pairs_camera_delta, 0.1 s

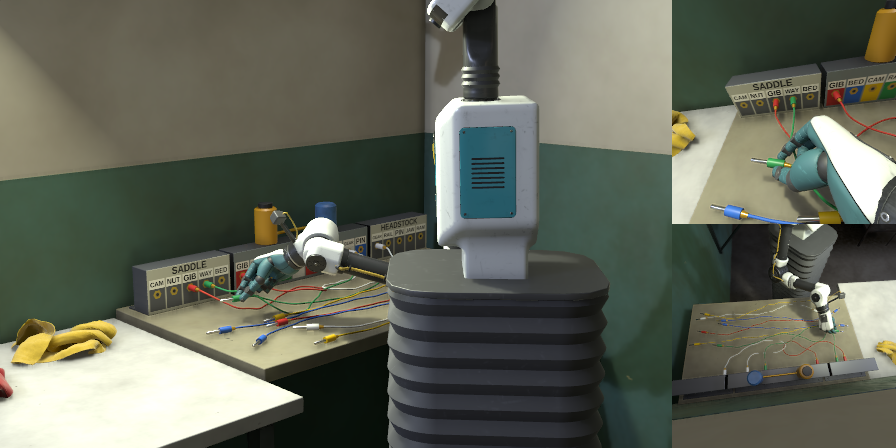R -207 156 2074, -62 77 -16, -42 -15 89, 1, tips 14 36 125, 16 59 127, 6 44 65, -10 42 58, -21 41 52. Base. Camera 1442, -1 -98 -20

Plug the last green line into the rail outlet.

position x=+22 y=-19 z=+30 rotation rx=+0.5 ry=+9.4 rz=+1.9 grip=-1 thumb thumb_x=+2 thumb_y=+13 thumb_z=-3 index index_x=+2 index_y=-11 index_z=-3 middle middle_x=+0 middle_y=+0 middle_z=+0 ring ring_x=+0 ring_y=+0 ring_z=+1 little little_x=+0 little_y=+0 little_z=+0 | base forward=+0 left=+0 turn_left=+0.0
